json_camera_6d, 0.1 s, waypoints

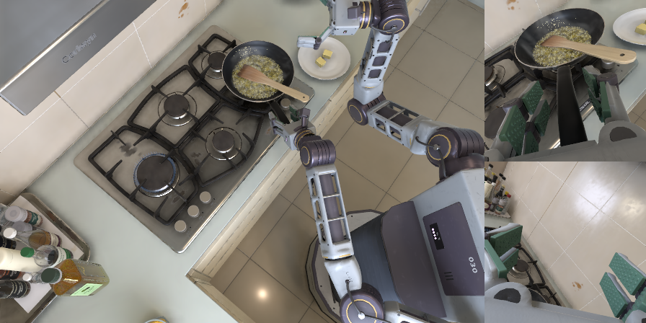R 139 -364 893, -100 0 8, 1 -100 0, 112. L 131 -141 1127, -30 -52 80, 93 -33 14, 59. Camera 1135, 0 -35 -94
{"right": {"position": [0.139, -0.364, 0.893], "rotation": [-0.077, -0.002, -0.997, 0.005, -1.000, 0.001], "gripper": 0.112}, "left": {"position": [0.131, -0.141, 1.127], "rotation": [-0.190, -0.787, -0.587, 0.934, -0.329, 0.139], "gripper": 0.059}}

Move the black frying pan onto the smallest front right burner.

{"right": {"position": [0.139, -0.364, 0.893], "rotation": [-0.076, -0.001, -0.997, 0.006, -1.000, 0.000], "gripper": 0.112}, "left": {"position": [0.140, -0.126, 1.094], "rotation": [-0.188, -0.783, -0.593, 0.937, -0.324, 0.132], "gripper": 0.095}}
